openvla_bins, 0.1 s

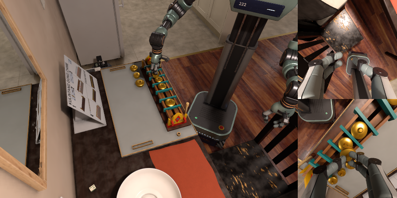R 46 -183 1290, -1 65 76, -43 68 -59, 4, tips 0 -11 145, 12 12 147, -12 9 146. L 604 115 981, 2 63 77, -93 -28 25, 24, tips 0 21 145, 12 -20 147, -12 -20 146. Base. Camera 1800, 0 -63 -77

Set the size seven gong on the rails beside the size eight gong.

125 113 140 128 126 126 0 128 128 128 128 128 128 128 128 128 128 128 128 128 128 128 49 128 128 128 128 128 128 128 128 128 128 128 128
